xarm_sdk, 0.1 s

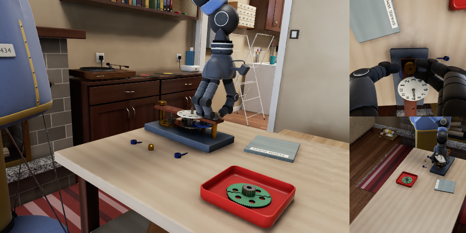R 846 -77 87, 1 0 -100, -62 -78 0, 27, tips 0 -25 159, 15 24 160, -15 24 160. Camera 845 -823 278, -15 95 -26, 98 17 4
arm.set_servo_cartesian([846.4, -76.6, 86.7, -179.9, -0.3, -38.5])
arm.set_gripper_position(152)
arm.move_thumb(0.0, -25.5, 158.8)
arm.move_index(15.2, 24.3, 159.9)
arm.move_middle(-15.2, 24.2, 160.4)

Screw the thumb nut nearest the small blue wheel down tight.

arm.set_servo_cartesian([845.4, -75.9, 86.6, -179.7, -0.4, -13.2])
arm.set_gripper_position(153)
arm.move_thumb(0.0, -25.3, 158.8)
arm.move_index(15.2, 24.8, 160.0)
arm.move_middle(-15.2, 24.0, 160.5)
